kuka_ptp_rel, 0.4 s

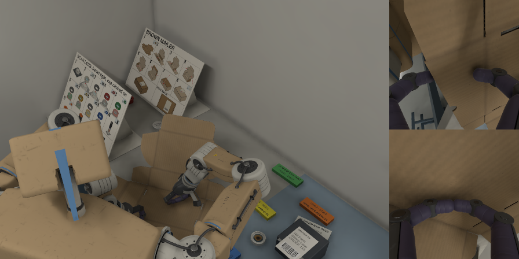R joints 95 19 -110 84 -47 14 21, 440 -68 804, 1 42 -91, -75 60 28, 0, tips 0 -8 128, 0 5 130. L joints 103 -6 -117 122 -58 -29 21, 297 11 793, 30 -26 -92, 92 -17 35, 48, tips 0 33 130, 0 -32 131. Torso joints 429. Base. Camera -470 -447 1983, 72 24 -65, 31 -95 0

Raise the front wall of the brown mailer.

R: PTP_REL {A1 -0.29, A2 -0.19, A3 -0.14, A4 -0.48, A5 0.16, A6 0.09, A7 -0.24}
R: SET_thumb({thumb_x 0.0, thumb_y -1.1, thumb_z 0.1})
L: PTP_REL {A1 2.52, A2 3.98, A3 2.59, A4 -5.10, A5 1.96, A6 10.45, A7 -8.35}
L: GRIP(48.5)
